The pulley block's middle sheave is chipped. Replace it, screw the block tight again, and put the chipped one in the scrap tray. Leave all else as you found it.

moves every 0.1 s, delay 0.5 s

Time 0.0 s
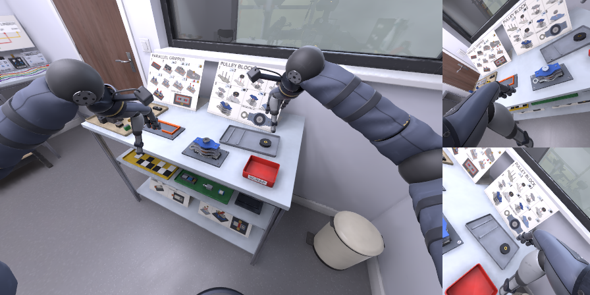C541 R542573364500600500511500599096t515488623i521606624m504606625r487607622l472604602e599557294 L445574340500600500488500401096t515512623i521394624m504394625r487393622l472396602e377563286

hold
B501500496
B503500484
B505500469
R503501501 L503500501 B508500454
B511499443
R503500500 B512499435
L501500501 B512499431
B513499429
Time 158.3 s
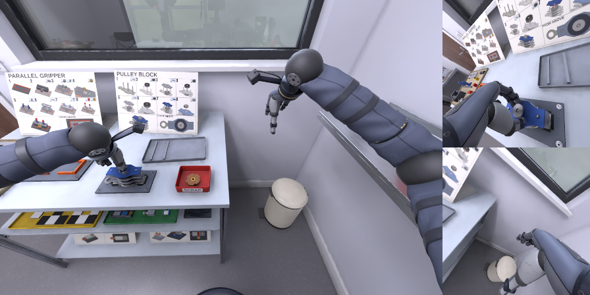C541 R542574364500600500511500599096t515488623i521606624m504606625r487607622l472604602e599558294 L413603338500600500564500423026t515474625i523433626m507433625r490459566l479461560e366557268

L500500499500547500500t500491498i499504499m500504499r500500497l501499497
L500500500500548499500t500489497i499506499m500505499r500500497e493501467
L500500500500546499500t500488497i499507499m500506498l500500498
L500499500501543499500t500487497m500507498r500500497l500500498
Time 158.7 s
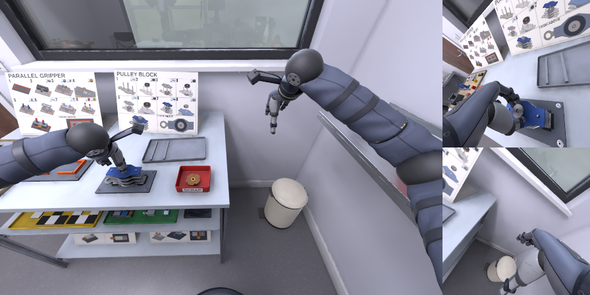C541 R542574364500600500511500599096t515488623i521606624m504606625r487607622l472604602e598558294 L413603338500600500556500417024t516473624i524434625m506433625r490459565l478461559e364557262

L500500500501541499500i499507498l500500498
L500500500500541500500m500506498r500499497l500499498
L500500500500543500500
L500500500500546500500
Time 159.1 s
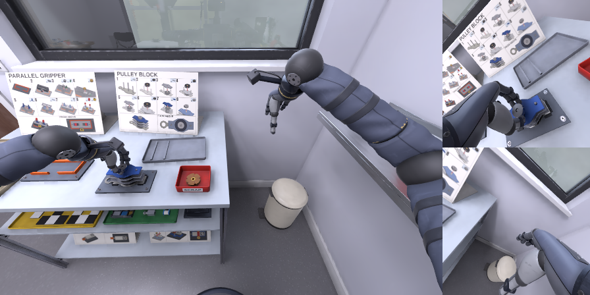C541 R542573364500600500511500599096t515488623i521606624m504606625r487607622l472604602e598558294 L413603338500600499490499401024t516472624i524434625m506433625r490459561l479460555e361556249

L500500500500548500500t500487496r499499498l500499498e506501531
L500500500500550500500
L500500501500550500500
Re500500501 L501500500500550500500e516499543
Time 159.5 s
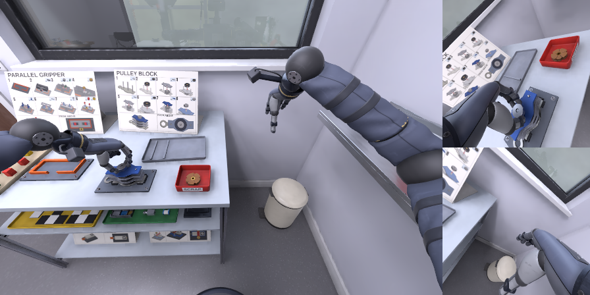C541 R542573364500600500511500599096t515488623i521606624m504606625r487607622l472604602e598558294 L413603338499600499434499425023t516472624i524435625m506434625r490459558l479460553e361556251

L501500500500550500500
L501499500500550500500
L501500500500550501500e522499539
L501500500500551501500
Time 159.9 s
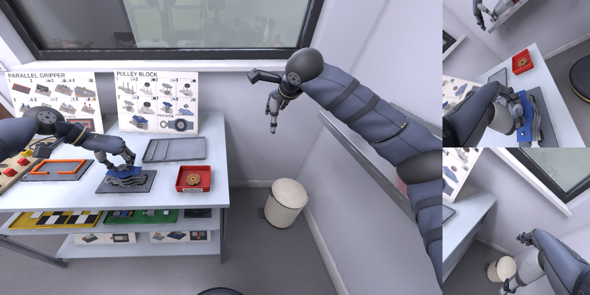C541 R542574364500600500511500599096t515488623i521606624m504606625r487607622l472604602e599558294 L413603337500600500401500488023t516472624i524435625m506434625r490458556l478459551e366558266

L501499500500546501500
L501500500499527501500
L501500500500509502500
hold
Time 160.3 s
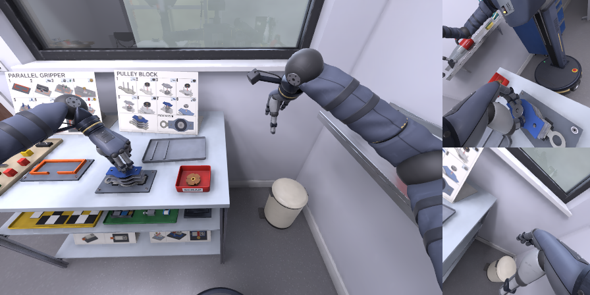C541 R542574364500600500511500599096t515488623i521606624m504606625r487607622l472604602e599558294 L413603337501600500419501559023t516473624i524435625m506434625r490458556l478459551e374557283

L501499499500500501500
hold
Lt499490498i499504499m500504499r500499500
Lt500497500i500501500m500501500r500499500
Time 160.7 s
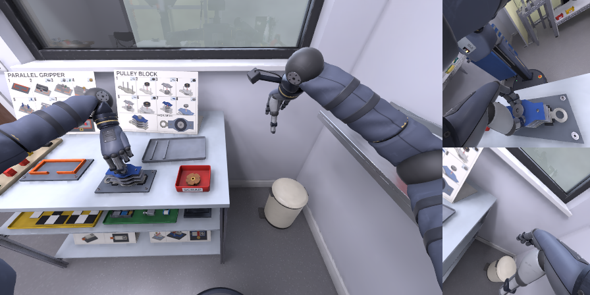C541 R542574364500600500511500599096t515488623i521606624m504606625r487607622l472604602e598558294 L413603338501600500459501591023t517473624i524435625m506434625r490458556l478459551e379557290

L500500500500498500500t500501500i500499500m500499500r500501500
L500500500500492500500t500502500i500498500m500498500r500501500
L500500500500483501500t500502500i500497500m500497500e493498492
L500500500501467501500
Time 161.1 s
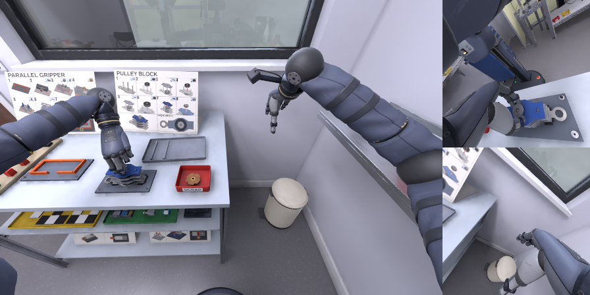C541 R542574364500600500511500599096t515488623i521606624m504606625r487607622l472604602e599558294 L413603337500600500459500591023t517473624i524435625m506434625r490458556l478459551e380557290

L500500499501453500500
L499500499500446499500t499501500i500499500r500501502l500501501
L499499499500445499500r500501504l501502502
L499499500500445500500l501502505
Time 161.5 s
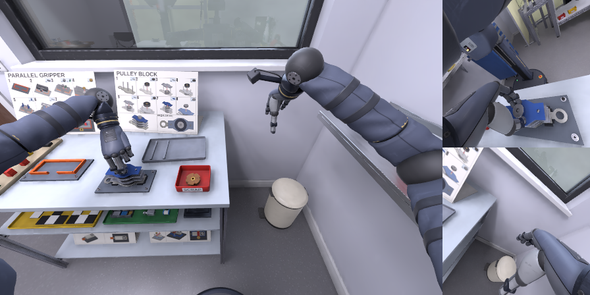C541 R542574364500600500511500599096t515488623i521606624m504606625r487607622l472604602e598558294 L413603338500600500448500585028t517475624i524433625m506432625r490459556l478459551e378557288

L500499500501445500500i500499500m500499500r500500506
L500499499501446500500t499500500
L500500499501447499500r500500504l500500502
L500500500501451499500l500500502
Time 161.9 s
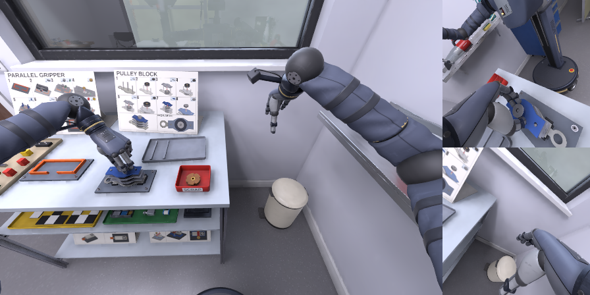C541 R542574364500600500511500599096t515488623i521606624m504606625r487607622l472604602e599558294 L414603338500600500404500526031t516476625i524431625m506431625r490459558l478460552e369557274

L501499500501456500500r500500502
L501499500501458500500r500500502l500500502
L501499500501458500500
L501500499500457500500l500500502
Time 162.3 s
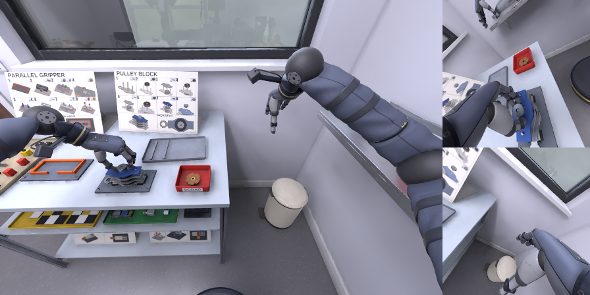C541 R542574364500600500511500599096t515488623i521606624m504606625r487607622l472604602e598558294 L413603338500600499415499448032t515476625i524430625m506430625r490460563l479461556e362556255

L500500499500456500500
L500500501500454500500
L500500501500450500500
L501500501500447501500
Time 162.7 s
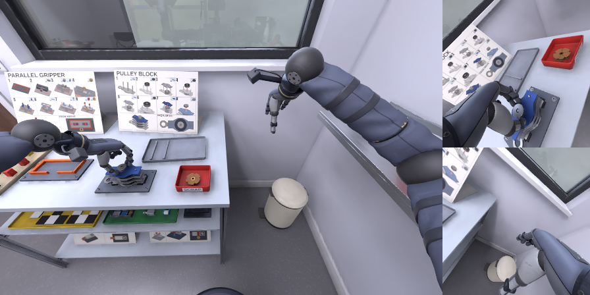C541 R542574364500600500511500599096t515488623i521606624m504606625r487607622l472604602e598558294 L413603338500600500463500407032t515476625i524430625m506430625r490460566l478461559e361555248

L501500500500458501500
L500500500499479501500
hold
Re500500501 Le500489502
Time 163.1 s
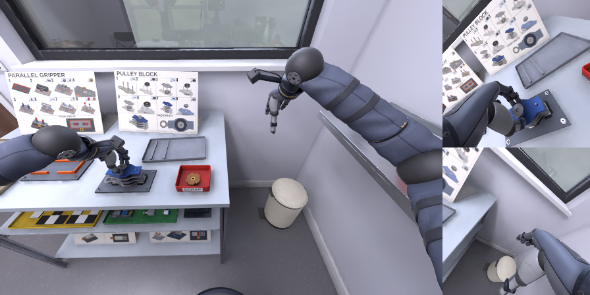C541 R542573364500600500511500599096t515488623i521606624m504606625r487607622l472604602e598558294 L413603338501600500532500405032t515476625i524430625m506430625r490460566l478461560e363557257

L500500499500500500500
hold
hold
L500500500500501500500t500494500i500505500m500505500
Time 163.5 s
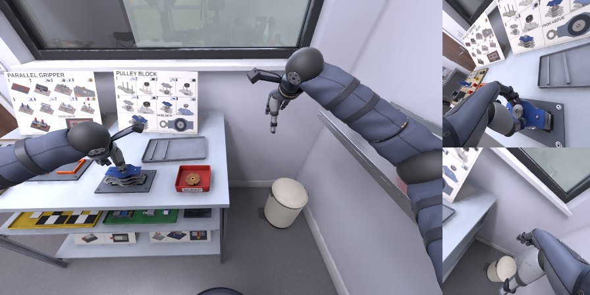C541 R542574364500600500511500599096t515488623i521606624m504606625r487607622l472604602e598558294 L413603338500600500565500424032t515476625i524430625m506430625r490460566l478461560e366559268

hold
L500500500500502500500i500505500m500505500
Lt500500499i499506500m500501500
L500500500500503500500t500495498i499502499m500502499
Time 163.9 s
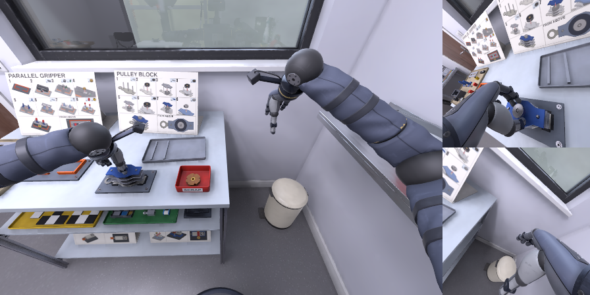C541 R542574364500600500511500599096t515488623i521606624m504606625r487607622l472604602e598558294 L413603338500600500565500424032t515476625i524430625m506430625r490460566l478461560e366557268

L500500500500507500500t501489497i499504498m500505498r500500498l501500498
L500500499499523500500t501485497i499505498m500506498r500500497
L500500499500539500500t500488498i499504499m500504499l501499497
L500500499500546500500t500488497r500500497l501500497
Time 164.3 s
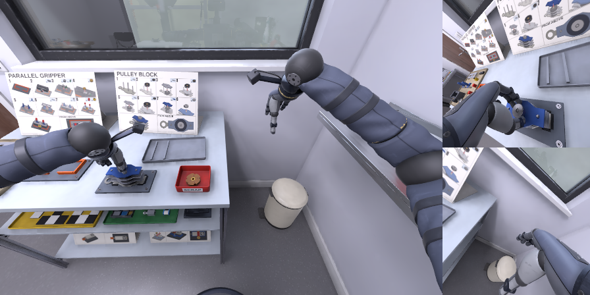C541 R542574364500600500511500599096t515488623i521606624m504606625r487607622l472604602e598558294 L413603338500600500563500423025t515474625i524434626m506433626r490460566l478461560e366557267

L500500500500548500500t500487497i499506499m500506498r500500497
L500500501500546499500t500487496i499507498m500507497l500500498e496502475
L500500500501543499500t500486496r500500497l500500498
L500500500501542499500l500500498
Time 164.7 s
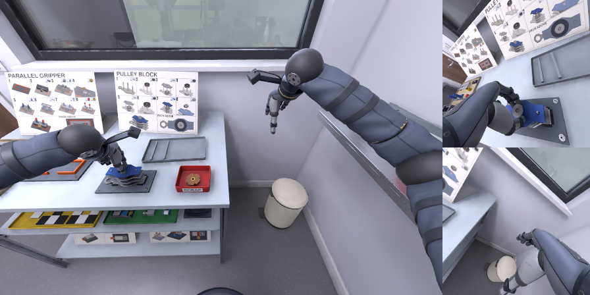C541 R542574364500600500511500599096t515488623i521606624m504606625r487607622l472604602e598558294 L413604337500600500535500406023t516472624i524435625m506434625r490460564l479461558e363556258

L500500501500542499500r500499497l500499498
L500499501500534499500t499486496l500499498
L501499501501518500500
L501499500501505500500t496485496r500499498l500499498
